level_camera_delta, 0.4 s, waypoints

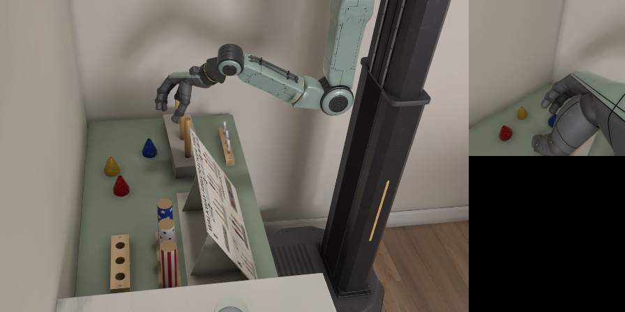R -148 915 1345, -38 88 -28, -61 0 80, 52, tips 19 21 148, 31 92 150, 9 92 150, -13 48 80. Base. Camera 1195, 3 63 78, 100 -5 0

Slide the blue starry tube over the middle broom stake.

R480497408500449499499t500500500i500500500r500501500 B500500500
